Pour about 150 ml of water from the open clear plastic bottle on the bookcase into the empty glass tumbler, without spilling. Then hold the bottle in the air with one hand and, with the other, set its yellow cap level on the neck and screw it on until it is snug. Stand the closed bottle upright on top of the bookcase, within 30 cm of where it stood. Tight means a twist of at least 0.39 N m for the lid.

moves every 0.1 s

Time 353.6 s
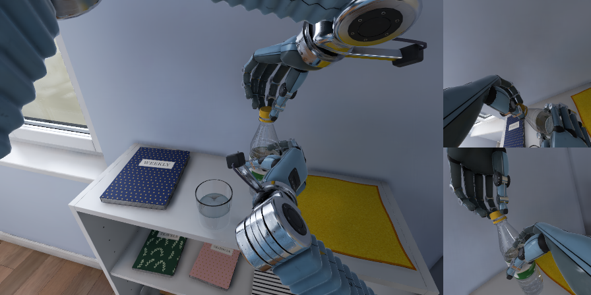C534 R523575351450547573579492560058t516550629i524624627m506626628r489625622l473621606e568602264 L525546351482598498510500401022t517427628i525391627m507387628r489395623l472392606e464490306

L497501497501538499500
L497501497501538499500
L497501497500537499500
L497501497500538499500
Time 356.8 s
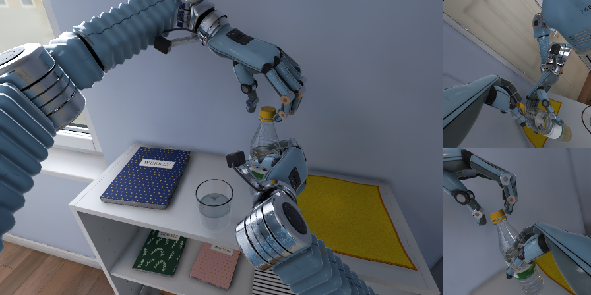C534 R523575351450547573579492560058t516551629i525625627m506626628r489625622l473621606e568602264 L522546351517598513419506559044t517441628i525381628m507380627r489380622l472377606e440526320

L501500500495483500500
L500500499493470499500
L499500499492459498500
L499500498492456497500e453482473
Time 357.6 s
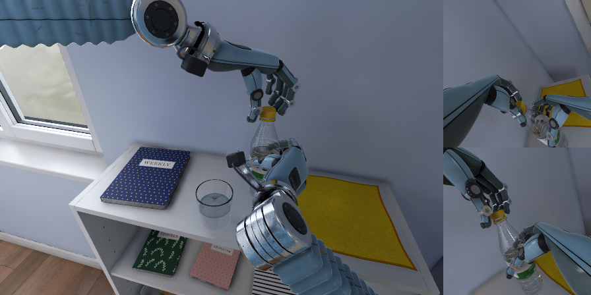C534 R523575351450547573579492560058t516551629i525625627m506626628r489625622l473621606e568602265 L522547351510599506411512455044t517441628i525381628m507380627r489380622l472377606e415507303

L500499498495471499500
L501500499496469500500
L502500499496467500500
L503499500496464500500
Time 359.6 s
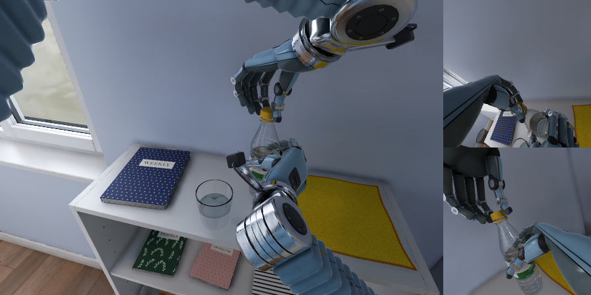C534 R523575351450547573579492560058t516551629i525625627m506626628r489625622l473621606e568602264 L524547351502600498540497408029t517434626i525388628m507388628r489388623l472386606e465486303

Li500501500m500501500r500505500l500505500
Lt501492498i499505499m500502499
L500500499500503500500t501486495i499509498m500505498
L500500499500510500500t501483494i499511497m500506498
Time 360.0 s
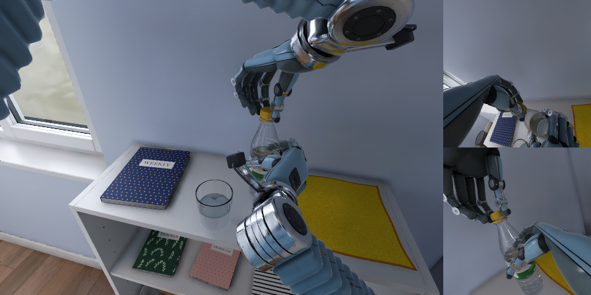C534 R523575351450547573579492560058t516551629i525625627m506626628r489625622l473621606e568602264 L524547351501600498536498407024t516430627i525389628m507388627r489393623l472390606e464486303

L499499499500519499500
L498499499501529499500i499513497m500509498r500502500l500502500
L497500499501536499500e446506499
R499499500500500500500 L498500499500539499500t502485496i498514497m500510498
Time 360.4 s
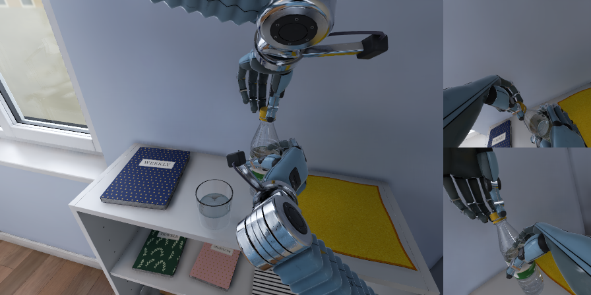C534 R523575351450547572579492560058t516551629i525625628m506626628r489625622l473621606e568602264 L524547351501600499490499401023t516428626i526389627m507387627r489395623l472392606e447487304

L499499499500540499500
L499500500500539499500
L498501500499539499500e459521496
R500500499 L498501500499537499500
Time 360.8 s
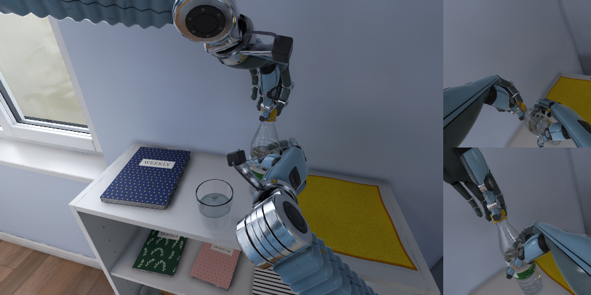C534 R523575351450547572579492560058t516551629i524625627m506626628r489625622l473621606e568602265 L523547350500600498440499420024t517428626i525389627m507387627r489395623l472392606e426496303

L499500501499536498500
L499500501500536498500e486537513
L499500502500536499500e495545520
L498500502499538499500
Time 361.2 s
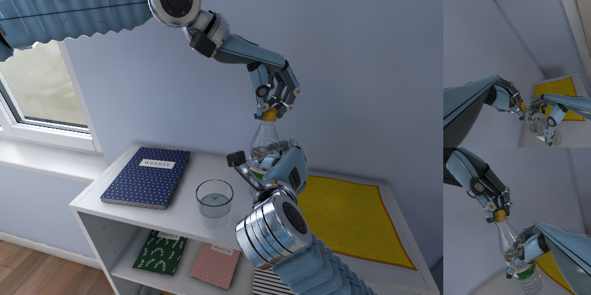C534 R523575351450547573580492560058t517551629i524625627m506626628r489625622l473621606e568602264 L523547351501600499404500470023t517428626i525389627m507387627r489395623l472392606e420511308

L500500501499538499500
L501500500500532499500
L501500499499524499500
L500500499499514500500
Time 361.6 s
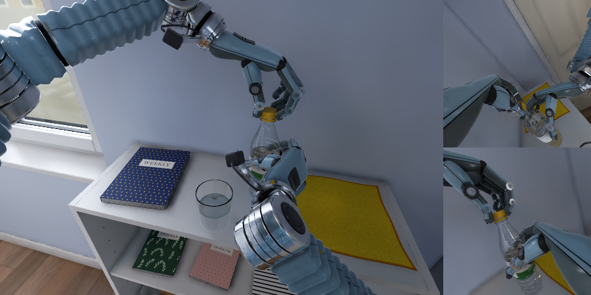C534 R523575351450547573580492559058t517551629i524625627m506626628r489624622l473621606e568602265 L523547352503600498401503513023t520428626i525388628m506388627r489395623l472392606e429522315

Lt497485496
hold
hold
L500499499500518500500
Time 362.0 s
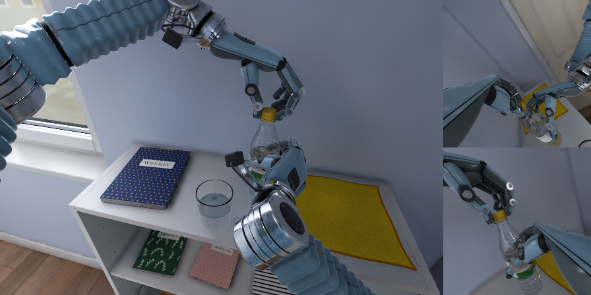C534 R523575351451547573580492559058t517551629i524625627m506626628r489625622l473621606e568602265 L523547352502600499402502518022t520427628i525388627m506389627r489395623l472392606e430522316

L500499500500536500500e554504515
L501501500500530500500t495486494i499515497
hold
L499498497500504501500
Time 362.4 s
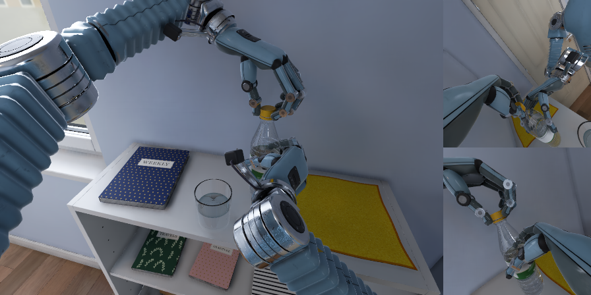C534 R523575351451547573580492559058t517551629i524624627m506626627r489624622l473621606e567602265 L522547351502600498412503548021t519428627i525391627m506389627r489395623l472392606e445523320

hold
hold
R501500500 Lt496487496i499510498m500507499
L500499499t498494499i500504500m500503500
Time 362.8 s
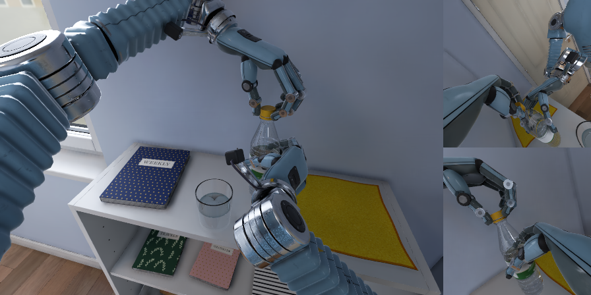C534 R523575351451547573580492559058t517551630i524624627m506626627r489624622l473621606e567602265 L523547351502600497413503548022t519428628i525391627m506389627r489395623l472392606e446523320

Lt500500499i500499500m500499500
Lt500503500i500497500m500498500r500497500l500497500
Lt500504501i500496500m500496500r500495500l500495500
Lt498517500i500487500m500489500r500487500l500487499
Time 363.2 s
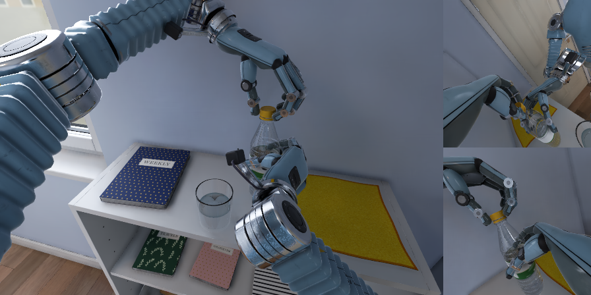C534 R523575351450547573580492560058t517551629i524624627m506626627r489624622l473621606e568602265 L522547351502600498413503549028t519432628i525388627m506386627r489392623l472389606e447523320

Lt498513499i500486500m501486500r500486500l501488499
Lt499506499i500493500m501493500r500488500l501490499
Lt499500499m501500500l500494500
Lt499499499m500503500r500498500
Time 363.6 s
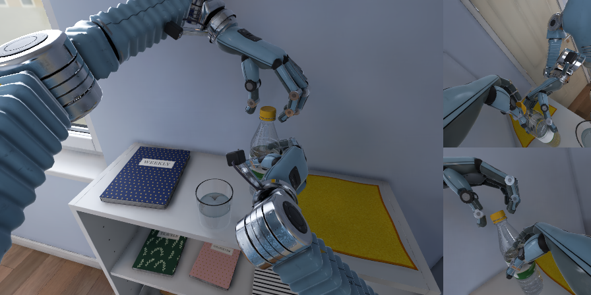C534 R523575351450547573579492560058t516551629i525624627m506626627r489625622l473621606e568602265 L523547351502600498413503549050t517443628i525377628m507376628r489377623l473375606e447522321

hold
hold
hold
L500499499
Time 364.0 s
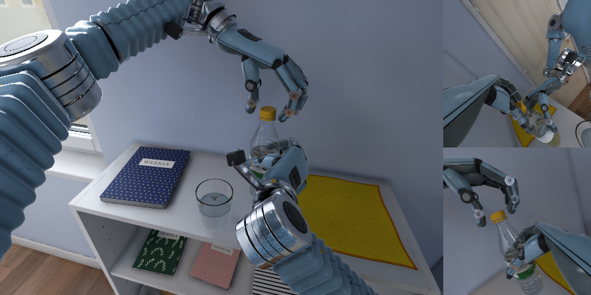C534 R523575351450547573579492560058t516551629i525624627m506626627r489625622l473621606e568602265 L523547351502600498413503549050t516444628i525378628m507377628r489377623l472375606e447523321

L500498499
L499493500
L499487500501499500500
R500499499500501500500 L495483499502495499500
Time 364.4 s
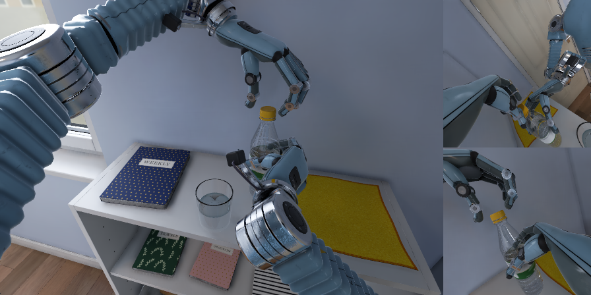C534 R523575351450547573579492560058t516551629i525624627m506626627r489625622l473621606e568602265 L522544352502600498413502549050t516444628i525378628m507377628r489377623l472374606e447521320

R500499499500502500500 L490480499503491497500
R499499500500506500500 L481480499505484495500
R499500500501511500500 L474482499507478494500
R498501499501515500500e476496509 L469484498509474493500e433492468
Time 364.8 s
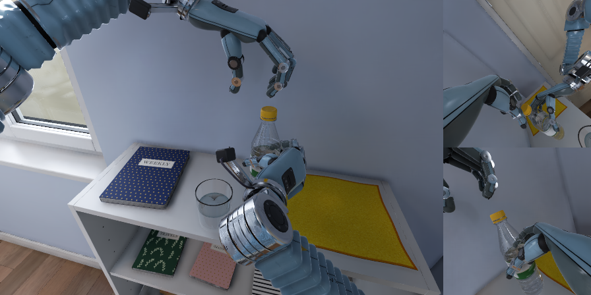C534 R524575351459546579586492550058t516551629i525624627m506626627r489625622l473621606e563602266 L513535352508599509403505522050t516444628i525378628m506377628r489377623l472374606e428519314

R498502499501519500500 L468485498509472492500e435490460
R499506499501520501500 L471486497508474492500
R500511500501518501500 L476489497507478494500
R500514500501512500500 L483492499506484496500
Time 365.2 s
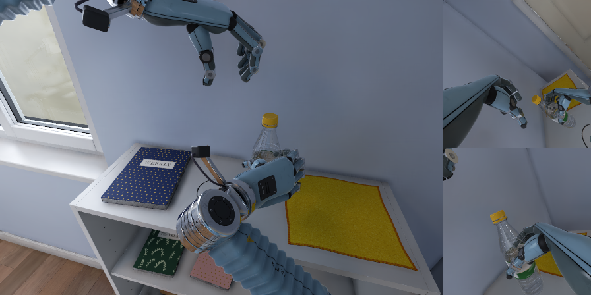C534 R525579352482545588597492524058t516551629i525624627m506626627r489625622l473621606e551601270 L502530352511596525402515486050t516444628i525378628m506377628r489377623l472374606e405515298

R501515500500506500500 L490495499504490497500
R502513500 L495497499502495498500
R501509500500501500500e501502499
R500505499e502501501 L500500500
